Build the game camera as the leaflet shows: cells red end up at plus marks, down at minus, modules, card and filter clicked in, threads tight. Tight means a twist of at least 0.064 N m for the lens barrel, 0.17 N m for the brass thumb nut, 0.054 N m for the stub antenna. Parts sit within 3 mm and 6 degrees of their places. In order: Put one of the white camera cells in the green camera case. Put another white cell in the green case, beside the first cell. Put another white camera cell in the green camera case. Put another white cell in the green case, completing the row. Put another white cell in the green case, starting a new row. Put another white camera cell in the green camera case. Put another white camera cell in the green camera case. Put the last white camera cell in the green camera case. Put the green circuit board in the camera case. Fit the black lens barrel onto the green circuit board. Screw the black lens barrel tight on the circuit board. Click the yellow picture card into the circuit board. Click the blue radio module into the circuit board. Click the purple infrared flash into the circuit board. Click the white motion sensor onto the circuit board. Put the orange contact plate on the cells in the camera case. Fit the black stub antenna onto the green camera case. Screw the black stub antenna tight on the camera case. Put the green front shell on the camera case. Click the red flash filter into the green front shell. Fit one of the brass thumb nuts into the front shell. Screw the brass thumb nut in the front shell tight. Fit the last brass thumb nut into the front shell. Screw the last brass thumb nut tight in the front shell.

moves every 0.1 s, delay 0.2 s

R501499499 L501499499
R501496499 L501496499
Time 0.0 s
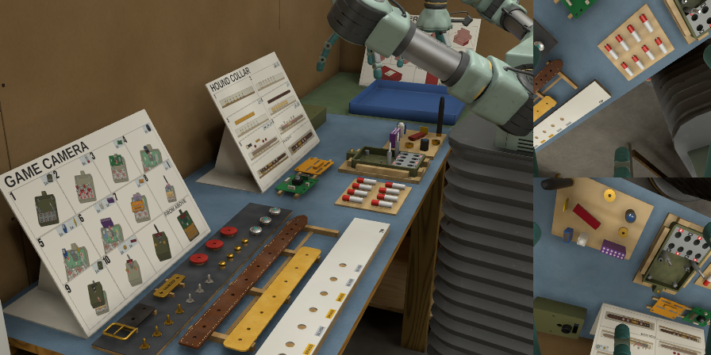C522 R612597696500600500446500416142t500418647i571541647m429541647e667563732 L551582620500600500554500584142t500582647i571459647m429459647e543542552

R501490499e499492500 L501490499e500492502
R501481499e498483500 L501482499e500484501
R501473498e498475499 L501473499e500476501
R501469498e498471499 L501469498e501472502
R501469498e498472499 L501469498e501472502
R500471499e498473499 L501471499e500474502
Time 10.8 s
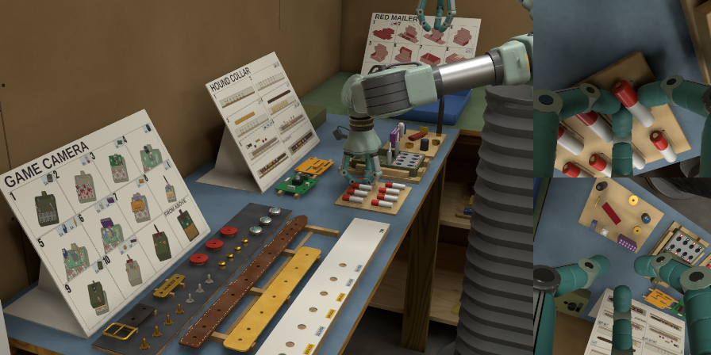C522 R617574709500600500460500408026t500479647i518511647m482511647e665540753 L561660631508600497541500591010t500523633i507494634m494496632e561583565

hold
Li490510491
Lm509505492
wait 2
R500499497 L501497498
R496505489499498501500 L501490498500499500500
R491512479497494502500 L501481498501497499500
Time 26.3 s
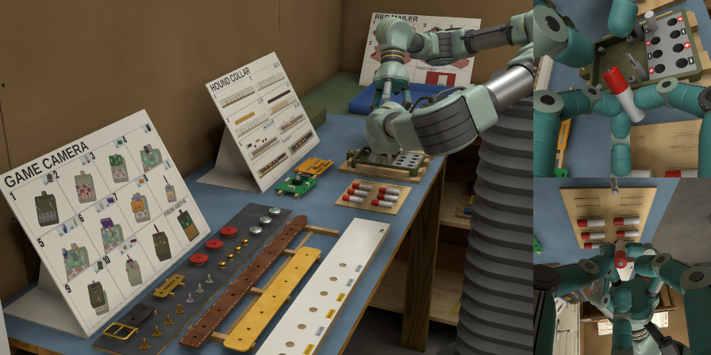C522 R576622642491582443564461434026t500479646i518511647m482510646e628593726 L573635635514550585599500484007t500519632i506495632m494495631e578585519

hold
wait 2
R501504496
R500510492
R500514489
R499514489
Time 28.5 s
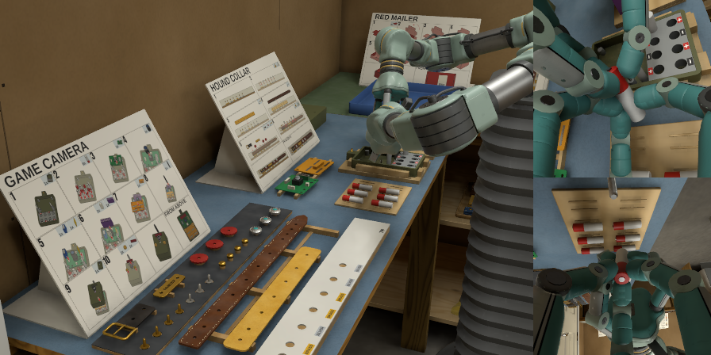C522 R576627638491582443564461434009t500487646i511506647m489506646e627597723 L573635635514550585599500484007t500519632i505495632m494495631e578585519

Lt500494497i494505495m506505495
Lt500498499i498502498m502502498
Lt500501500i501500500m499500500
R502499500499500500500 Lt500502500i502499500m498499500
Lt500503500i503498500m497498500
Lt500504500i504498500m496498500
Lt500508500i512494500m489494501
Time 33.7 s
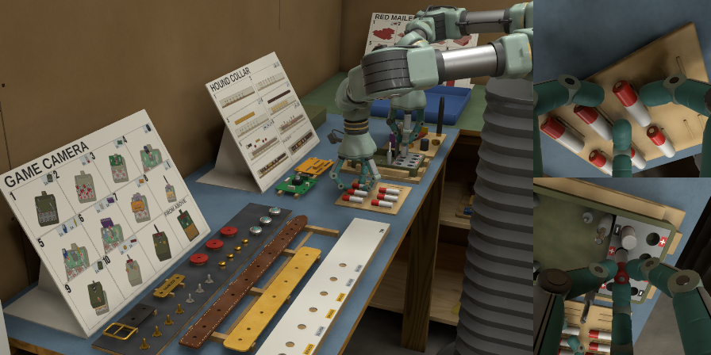C522 R591640660501600504578502437009t500487647i511506647m489506646e619575721 L557660622508600496541500591034t500525632i522487633m479488633e560572560

R501504500
R501505500
R502505500
R502505500
R502505500
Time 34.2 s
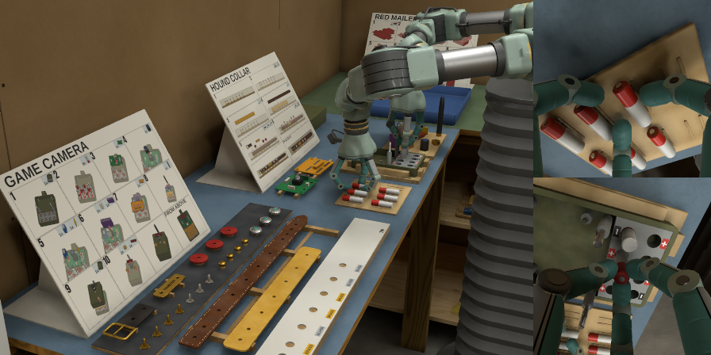C522 R591642660501600504578502437009t500487647i511506647m489506646e619576721 L557660622508600496541500591034t500525632i522487633m479488633e560572560

R501505500
R501505500
R501505500i489490492m508494495
hold
hold
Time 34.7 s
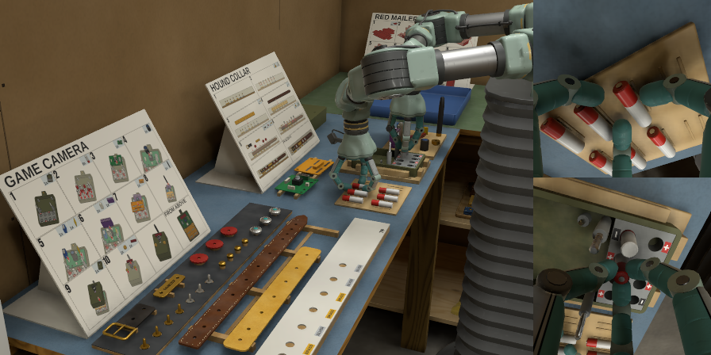C522 R591645660501600504578502437009t500487647i511506647m489506646e620578721 L557660622508600496541500591034t500525632i522487633m479488633e560572560

hold
Rt500509496i492492494m507496496 L501500500
Rt500503499i497497498m503498499 L501501500t500495500i497502500m504502500
Rt500499500i501500500m499500500 Lt500494500i496503500m504503500
Rt500498500i501501500m498501500 Lm504503500
Rt500497500i502501500m497502500 Lt500501500i496503500m505503500
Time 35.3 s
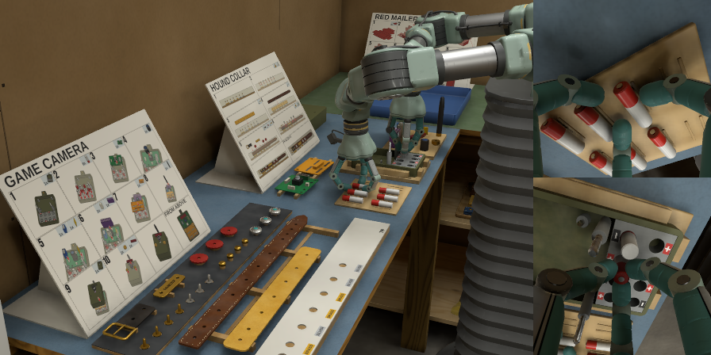C522 R591646660501600504578502437010t500487647i511506647m489506646e620579721 L556660622508600496541500591033t500524632i521487633m479488633e560572560

Rt500497500i502501500 Li496502500m505502500
Rm498501500 Li496502500m505502500
Rt500499500i502501500 Li495502500m505503500
Ri502501500m499501500 Li496502500m505503500
Li496503500m505503500
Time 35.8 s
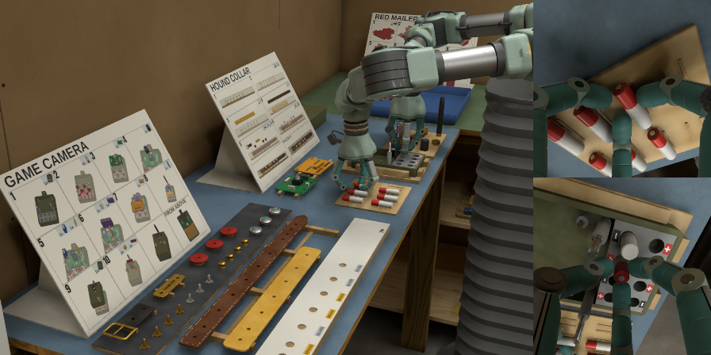C522 R591646660501600504578502437017t500482647i514507647m486507646e620579721 L556660622508600496541500591022t500522633i515491633m486492633e560572560

Li496503500m505503500
Li496503500m505503500
Li495503499m500500499
Li495503499m499500499
Li495503499
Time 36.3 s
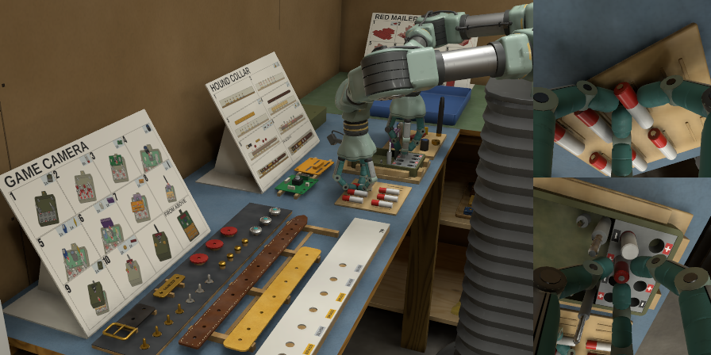C522 R591646660501600504578502437019t500482647i515508647m485508646e620579721 L556660622508600496541500591013t500523633i510494633m493495633e560572560

Lt500496499i498502498m502502499
Lt500493498i495504495m507504496
Lt500491496i492507492m511506493
Lt500491495i490508490m511507491
Lt500490496i489508491m511507492
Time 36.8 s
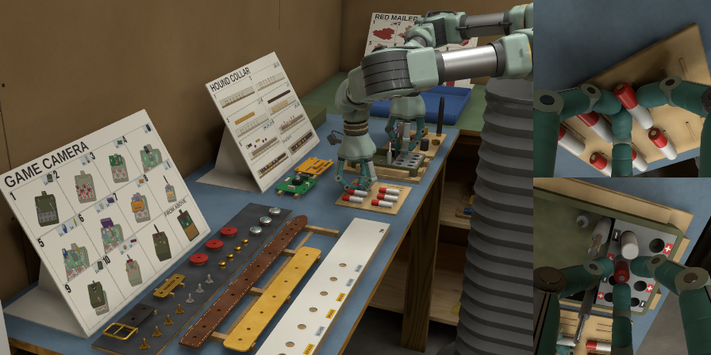C522 R591646660501600504578502437019t500482647i515508647m485508647e620579721 L556660622508600496541500591010t500521632i507494633m493496632e560572560

Lt500491496
hold
hold
hold
hold
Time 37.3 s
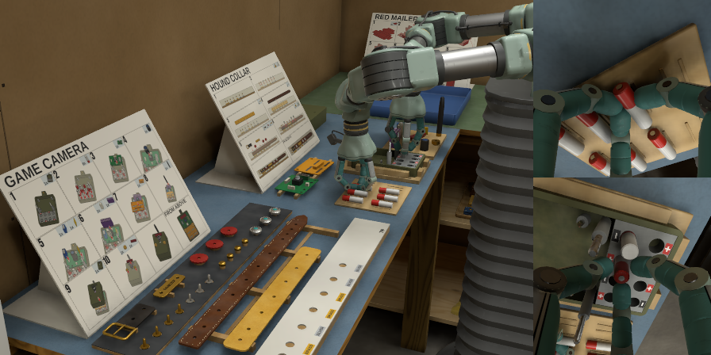C522 R591646660501600504578502437019t500482647i515508647m485508647e620579721 L557660622508600496541500591007t500520632i506495633m495495632e560572560

R501497500 L501497500
R501489500499501501500 L502489500501499500500
R500478498497501502500t500497499i503502499m497502500 L503480500503496499500
R495467490489504507500 L506474502507488496500
R490462480479508512500t500497500m497502500 L511474505511478492500
R484460469467512517500i501501500 L515476507514469486500
R479461464461514520500 L518478508516464481500
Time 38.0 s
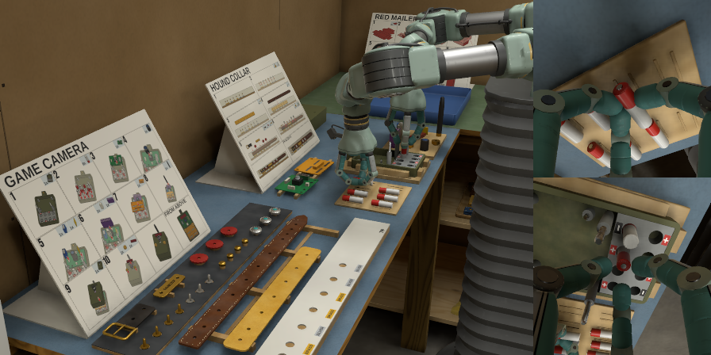C522 R590640659498600500577502436023t500480646i517509646m483509646e620577722 L557655622510600500536496593007t500520632i506495633m495495632e560570557

R479465467464512517500 L518480509517460476500
R483471473473509513500 L519481509516459472500
R489481483484505507500 L519482509515459468500
R496491491 L520483509513461464500
R500497497 L521482510511464461500
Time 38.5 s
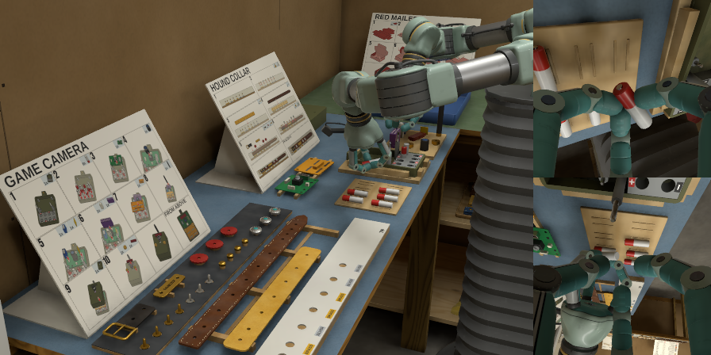C522 R582625645472587459567487427026t500479647i518510646m482510647e630591729 L564647626527592529485474595007t500520632i506495633m495495632e565577540

L522482511510468460500
L521482512508475465500
L519485510506483473500
L512489507503491484500
hold
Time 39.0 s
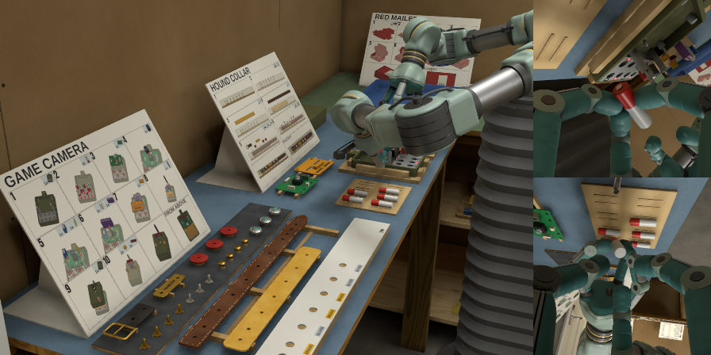C522 R580622641468581452565482426026t500479647i518510646m482510647e631594729 L573638631545563564425487565007t500520632i506495633m495495632e573589529

hold
L502499501
hold
hold
L502499500500500500500
R500502498499500501500
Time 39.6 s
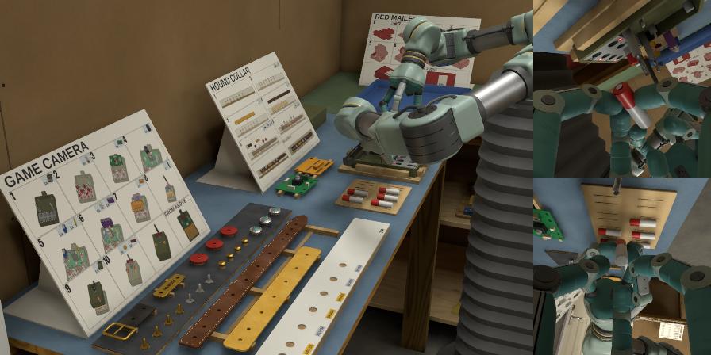C522 R580622641468581452565482426026t500479647i518510646m482510647e631594729 L577635634548551571417500556007t500520632i506495633m495495632e575592527

R498508495
R496514493498500502500 L501498501
R495516492498500502500
R496513493498500502500
R498507496
Rt500506500i496498500m504498500
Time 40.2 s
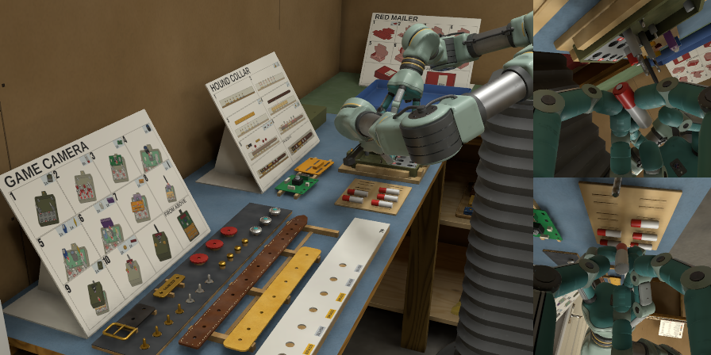C522 R578626639466580450566482427026t500479647i518510646m482510647e632598727 L577635634548551571417500556007t500520632i506495633m495495632e575592527

hold
Rt500506500m504498500
Rt500506500i496498500m504498500
Rt500506500i496498500m504498500
Rt500506499i496498500m504497500
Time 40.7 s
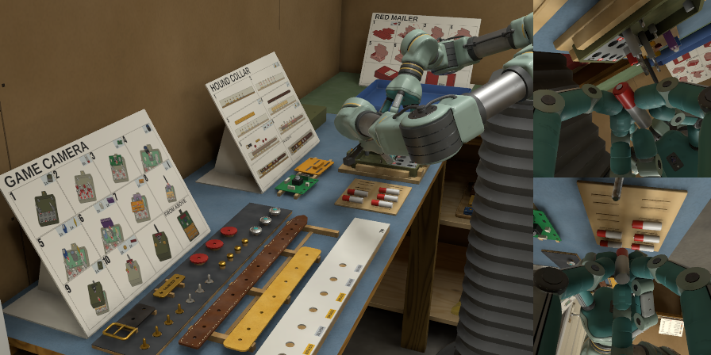C522 R577628638466579449566482427019t500484647i515509646m485509647e632600726 L577635634548551571417500556007t500520632i506495633m495495632e575592527

R502499500t500500499i496497500m505497500
Rt500504498i497498498m503498498
Rt500509495i491494494m509495494
Rt500515493i486492491m514492491
Rt500515492i484491490m516491490
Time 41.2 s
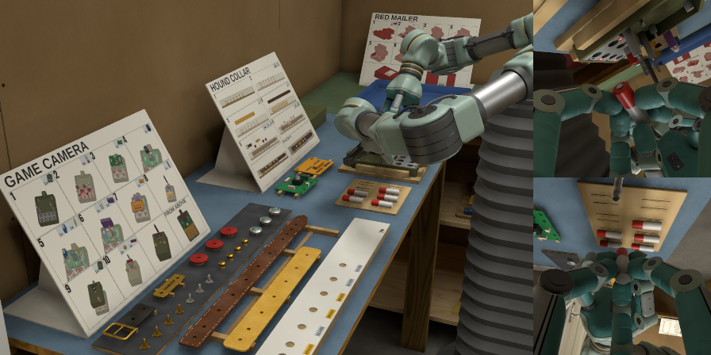C522 R577628638466579450566482427011t500487647i512507647m488506648e632600726 L577635634548551571417500556007t500520632i506495633m495495632e575592527

hold
Rt500514493
hold
Lt500496498i494504496m505504496
Lt500501500i499500500m501500500
Lt500502500i501499500m499499500
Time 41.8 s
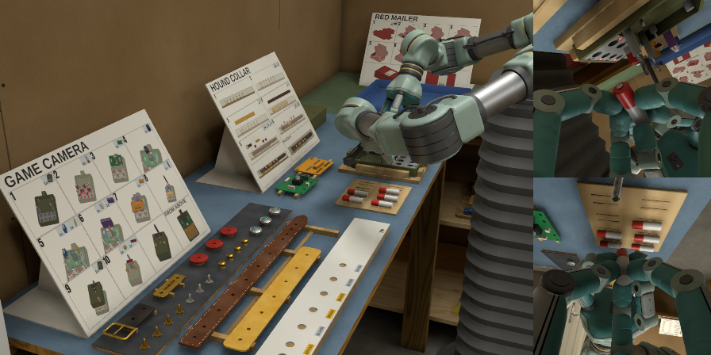C522 R577628638466579450566482427008t500489646i511507646m489506646e632600726 L577635634548551571417500556007t500519632i506495633m495495632e575592527

Lt500503500i502499500m498499500
Lt500504500i503499499m496498500
Lt500507500i510495499m489495500
Lt500505500i512494499m484493499
Lt500501500i511495499
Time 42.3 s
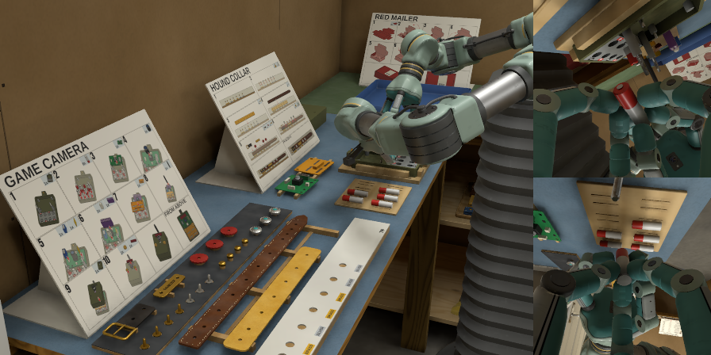C522 R577628638466579450566482427008t500490646i511507646m489507646e632600726 L577635634548551571417500556014t500524633i509493633m492493633e575592527

Lt500496500i506498500m493498500
Li502500500m499500501
hold
Lm501501500
R503496503 L499496496e498495500
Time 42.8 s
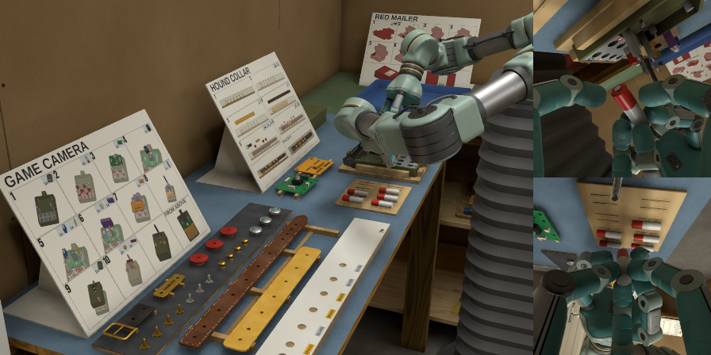C522 R577628638466579449566482427008t500490646i511507646m489507646e632600726 L577635634548551571417500556032t500524633i520488632m479488633e575592527

R506491508502501498500 L494491489
R510490514506503494500 L491489483500501504500t500502500i501499500m499499500
R514495519510506489500 L493492483499504509500
R516504521516509483500 L497500484498508516500
R517512523521512479500 L500507486496512523500
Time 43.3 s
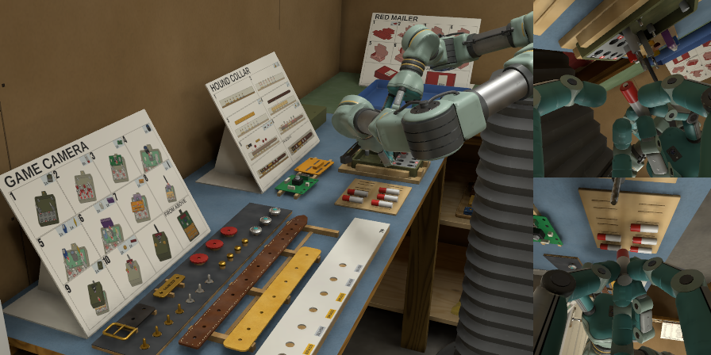C522 R579626641468582453563482425008t500490646i511507646m489507646e631597727 L574633630547552571417498556032t500524633i520488632m479488633e575589525

R516517523524514477500 L501512487494516529500i501500500
R516521522525515478500 L503514489493520534500
R514523518523513482500 L504516489491525537500
R510524512517510487500 L505517490488530539500
R506519507511506493500t500512494i485490490m516491490 L506518491485533538500
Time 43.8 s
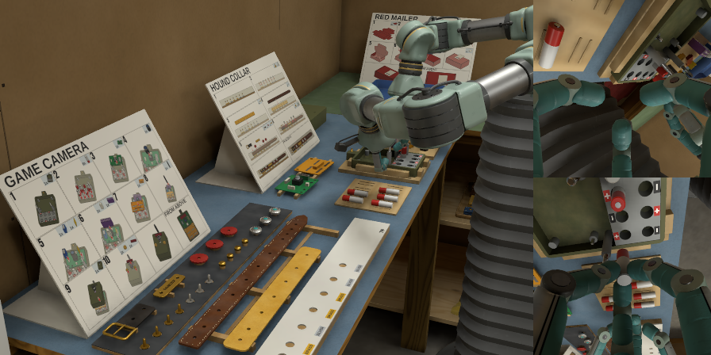C522 R586632650489598483545490411008t500490646i511507646m489507646e623584723 L573637624538571559434476571034t500525633i522488633m479487633e574583523

R504511504 L506519491483536537500
L506521491481537534500
L506522490479538531500
L505521490479534525500e480484546
L505519490482527519500e485489543
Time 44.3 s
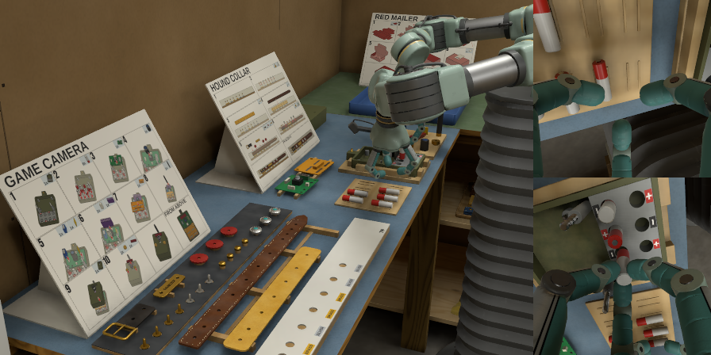C522 R589640654500600500536500407008t500489647i512507646m489507646e618582718 L575648618510597524501476597034t500525633i522488633m479487633e567576533

L503514492488518512500e491494530
L503507495493509506500e495497516
L502502498
hold
hold
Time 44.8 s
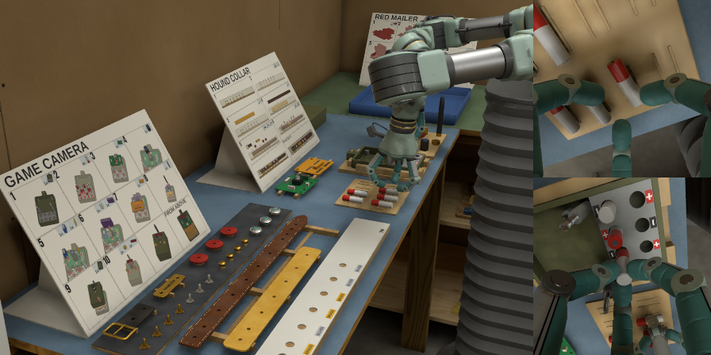C522 R589640654500600500536500407008t500489647i512507646m489507646e618582718 L575655614492600504535499593034t500525633i522488633m479487633e562571548

R501499500
L501500501
L501502501
R501499501500500499500 L501505500
L502506500
R500499501 L502506500
R501499501499500500500 L502506501500501500500
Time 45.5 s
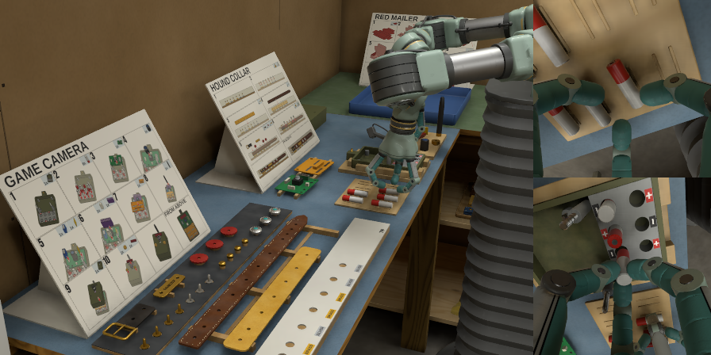C522 R589640654500600500536500407008t500489647i512507646m489507646e618582718 L575656614492600503536500593034t500525633i522488633m479487633e562572549

R501499501 L501506500
R501500501 L501505500
L501503500
hold
R501500500
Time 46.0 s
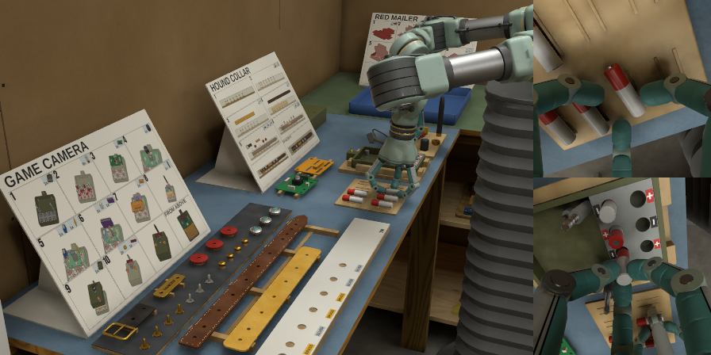C522 R588640655500600499536499407008t500489647i512507646m489507646e619582718 L576659614492600503537500593034t500525633i522488633m479487633e562574550

R501502501
R502504501
R502505501
R501505500
R501505500
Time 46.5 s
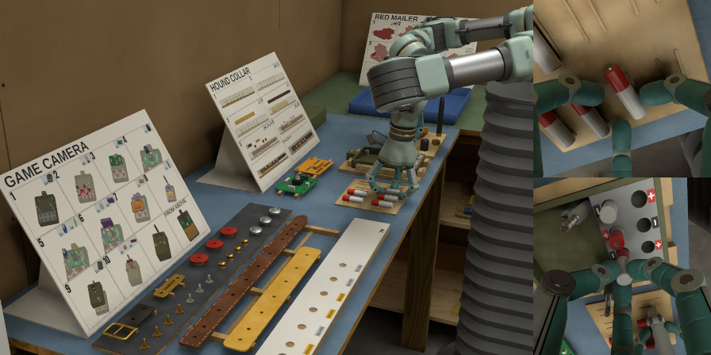C522 R588641655501600499536499407008t500489647i512507646m489507646e619583718 L576660613492600503537500593034t500525633i522488633m479487633e562574550

R501505500
R501505500
R501505500i484491490m515490490
R502504500
R502503501
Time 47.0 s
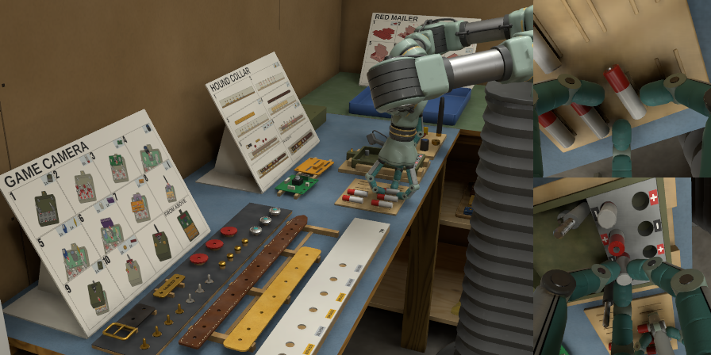C522 R588644655500600499536499407008t500489647i512507646m489507646e619585718 L576660613492600503537500593034t500525633i522488633m479487633e562574550

hold
hold
R501498500
hold
hold
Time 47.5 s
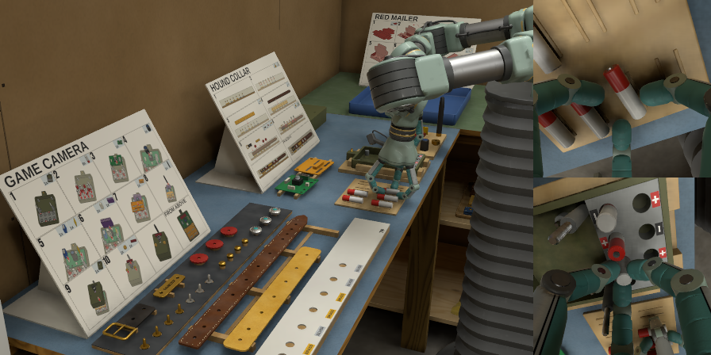C522 R588646655500600499536499407008t500489647i511507646m489506646e619586718 L576660614492600503537500593034t500525633i522488633m479487633e562574550

hold
Rt500507497i491495495m509494495 L501500501
Rt500501500i499499500m501499500 L501501501t500495500i496502500m504503500
Rt500499500i501501500m499501500
Rt500498500i502501500m498501500 Lt500495500i496502500m504503500
Rt500496499i503502499m497502499 Lt500496500i496502500m505503500
Lt500502500i496502500m505503500
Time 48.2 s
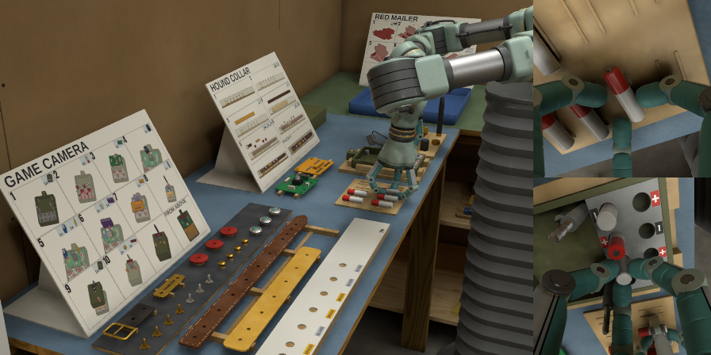C522 R588646655500600499536499407012t500488647i513508647m488507647e619586718 L575660614492600503537500593027t500521633i519489633m482489633e562575550

Ri502501500 Li496502500
Rt500498500i500500501 Li496502500
Rm500500501 Li496503500m500500499
Li496503500
Rt500499500 Li496503500
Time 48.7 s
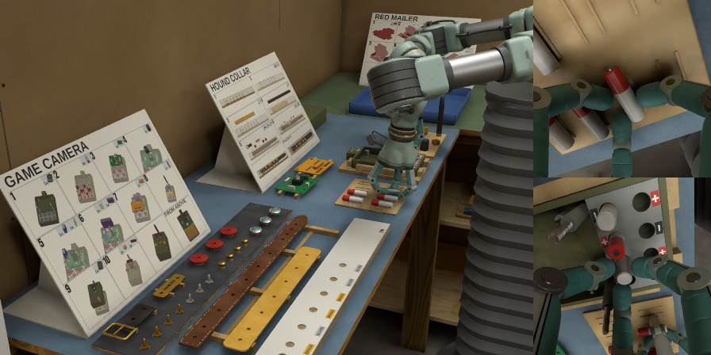C522 R588646655500600499536499407018t500484646i515509646m485509646e619586718 L575660614492600503537500593020t500522633i514492633m486492633e562575550

Li495502500
Li495502500
Li495502500
Li495503500
Lt500496499i498502498m502501499
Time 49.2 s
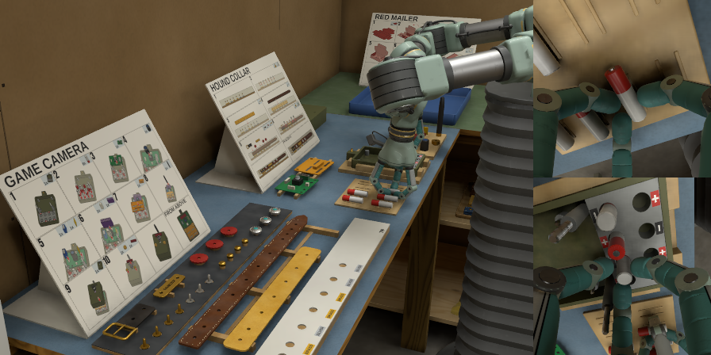C522 R588646655500600499536499407018t500483647i515509647m485509647e619586718 L575660614492600503537500593016t500523633i508495633m486492632e562575550

Lt500492497i495504495m506504496
Lt500489495i492505491m510506493
Li493506492
Lt500490495i493508493m507504496
hold
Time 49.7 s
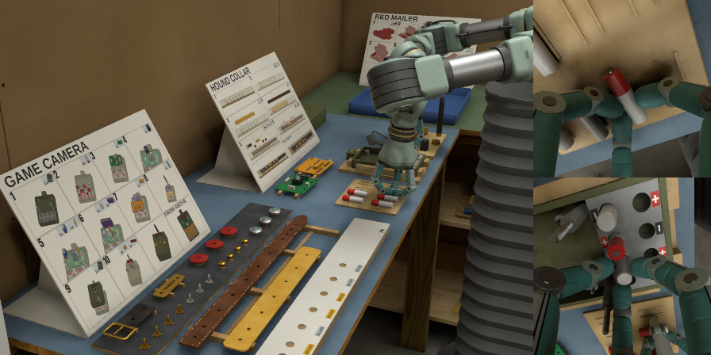C522 R588646655500600499536499407018t500482647i515509647m485509647e619586718 L576660614492600503537500593009t500520632i504495631m490494629e562575550

hold
hold
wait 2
R502497500 L501497500
R501488500499499500500 L501489500501501500500
R500477499496498501500t500497500i503502500m496502500 L501479501503504499500i494510494m507505495
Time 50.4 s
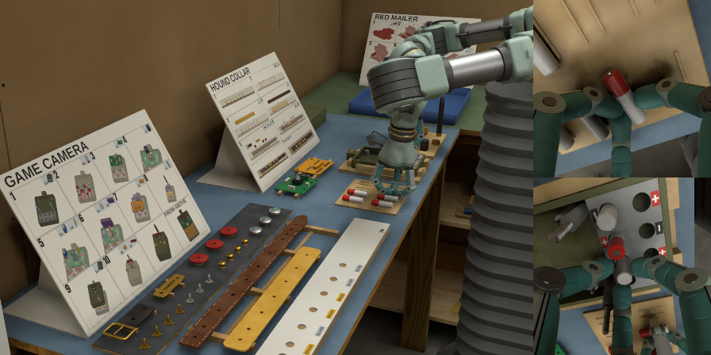C522 R588646655500600499536499407018t500482647i515509647m485509647e619586718 L575660614492600503537500593008t500519632i504495632m491494630e562575550

R494467495487494503500 L501474505508512499500
R489463489478489505500t500497500 L500474510514521499500
R482461483468484509500i502501500 L500478513519529500500
R478462479463481512500 L499479516524535502500
R477466480466484513500 L498480517528538506500
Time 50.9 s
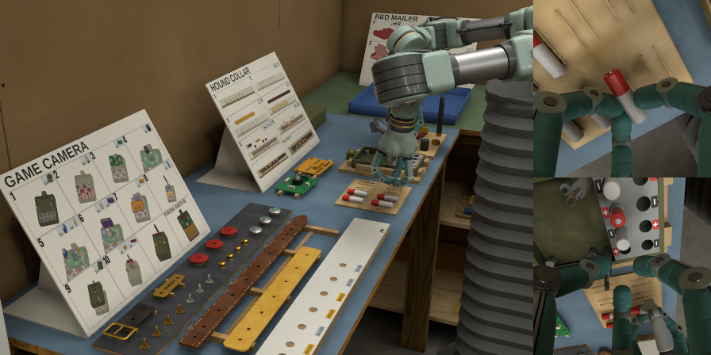C522 R586636652498599486542488410025t500480647i517510647m482510647e621584721 L575653615494599512548492588008t500519632i504495632m491494630e563571544

R480472482474489511500 L498481518531540510500
R488482488485494507500 L498481518533540514500e518504466
R495490494493497503500 L498483518534537516500e515504474
L498485516530530516500e510502483
L498487515524522515500e505502492
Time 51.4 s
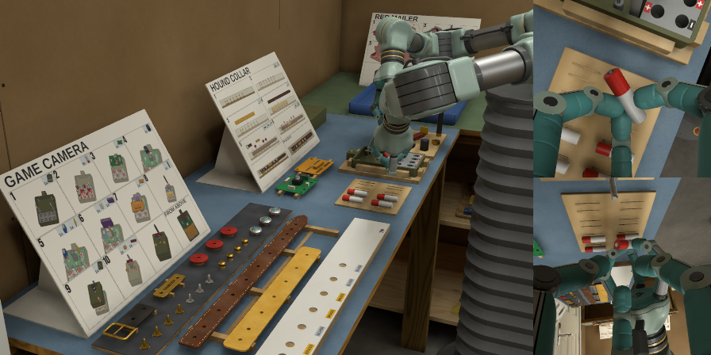C522 R577622643491582444564462433026t500479647i518511647m481511647e628593725 L575644625505583556591472532008t500519632i504495632m491494631e570571527

R502499501 L499489514520517514500e501500498
L500489514518515513500e502508498
L500488514518513513500e504517498
L500487515517511513500
L501490511512507509500
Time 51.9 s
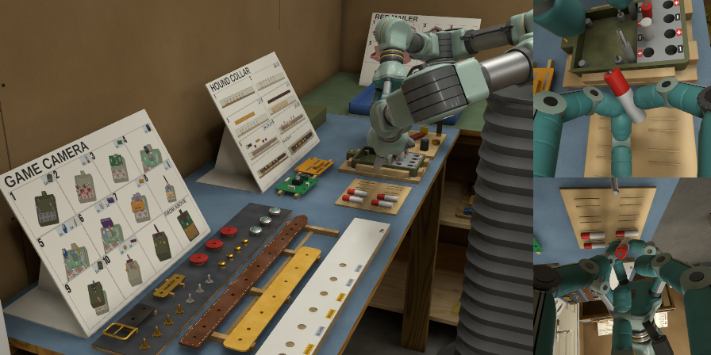C522 R576621643491582443564461434026t500479647i518511647m481511647e628593725 L573638632512560579599489494008t500519632i504495632m491494631e573572522

L502494506506504505500
Li495511493
hold
hold
hold
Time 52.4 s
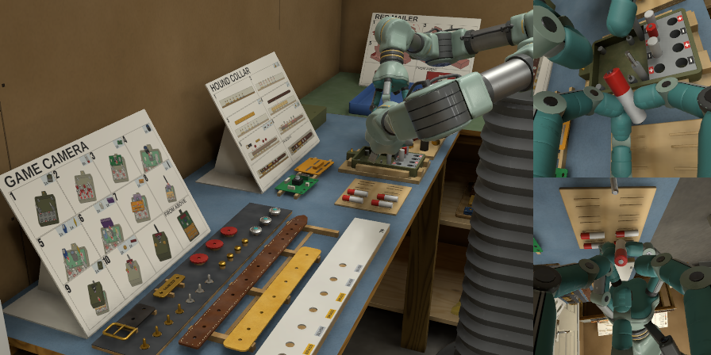C522 R576622642491582443564461434026t500479647i518511647m481511647e628593725 L573635635513551585599500484008t500519632i504495632m491494631e575578521

hold
hold
L503499501
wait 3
R501505496499500501500
R501512492
R501517489498501502500
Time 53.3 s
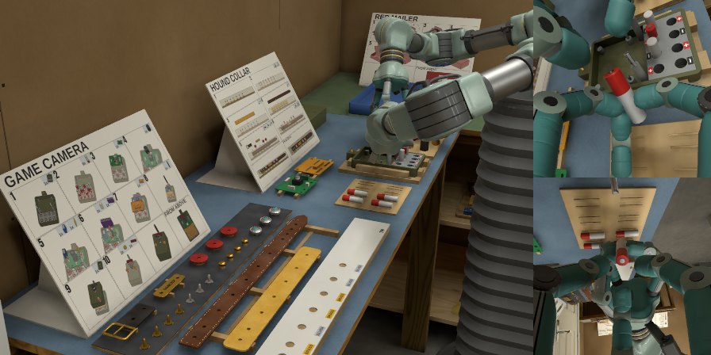C522 R576622642491582443564461434026t500479647i518511647m481511647e628593725 L573635635514551585599500484008t500519632i504495632m491494631e575578521

R500516489
R501510492
Rt500504500i496498500m504498500
Rt500505500i496497500m505497500
Rt500505500i496497500
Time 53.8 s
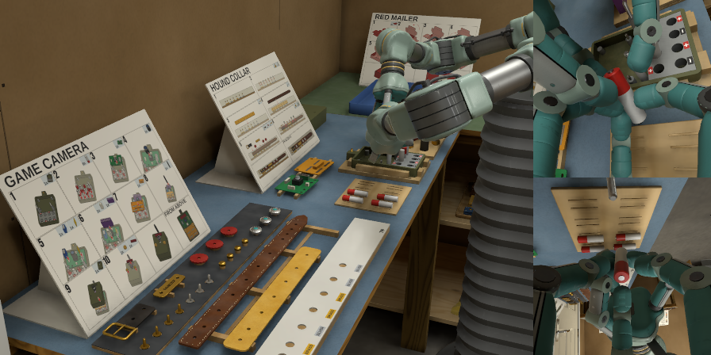C522 R576628638489580442565461434026t500479647i518511647m481511647e628599723 L573635635514551585599500484008t500519632i504495632m491494631e575578521

R501499501t500505500i495497500m505497500
Rt500505500i495497500m505497500
Rt500505500i495497500m505497500
Rt500500499i497498500m505497500
Rt500504498i495497497m505497497
